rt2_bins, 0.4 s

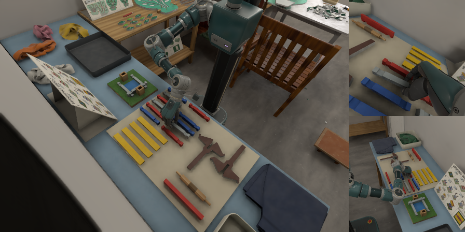R 572 122 42, -1 21 -98, 100 4 0, 6, tips 15 31 124, 16 59 125, 6 44 72, -10 41 64, -21 39 58. Base. Camera 958 439 835, -44 -36 -82, -70 72 6

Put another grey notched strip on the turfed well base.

0 128 62 158 128 128 191 251 128 128 128 128 128 128 128 128 128 128 128 128 128 128 128 128 128 128
